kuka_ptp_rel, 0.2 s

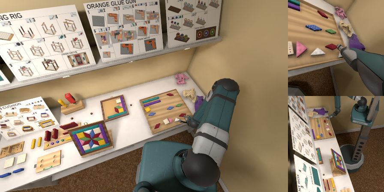R joints 22 75 115 -35 0, 417 -127 56, -20 8 -98, 90 -37 -22, 30, tips 55 103 74, 26 143 97, 4 153 102. Torso joints 905. Base. Head 9 56. Camera 10 183 1045, 55 9 -83, 15 -99 0

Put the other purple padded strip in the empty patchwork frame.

PTP_REL {A1 0.10, A2 0.25, A3 -0.37, A4 0.12, A5 -0.09}
